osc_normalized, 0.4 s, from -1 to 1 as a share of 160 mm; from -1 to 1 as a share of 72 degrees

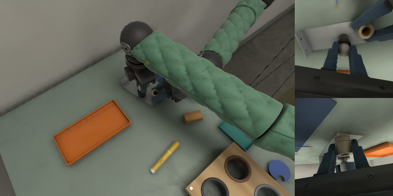R 761 80 23, 68 -8 -73, 11 99 0, 30. L 810 64 55, -1 0 -100, -40 92 0, 21. Camera 813 428 586, -3 -51 -86, -100 9 -1

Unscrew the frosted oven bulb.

[0.000, 0.000, 0.000, 0.000, 0.000, 0.000, 1.00, 0.000, -0.001, 0.000, 0.002, -0.002, 0.421, 0.34]
